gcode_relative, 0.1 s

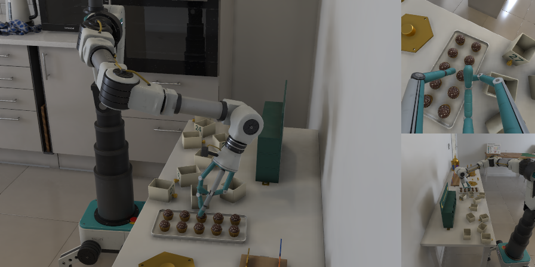R 439 -581 39, -41 -17 -90, 5 98 -21, 46, tips 0 -43 200, 3 2 198, 37 -21 137. Base. Camera 552 -1852 879, -9 90 -42, 100 10 0

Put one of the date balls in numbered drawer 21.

G91 G1 X0.2 Y-0.1 Z-5.0 A0.0 B0.0 C0.0 S46.4
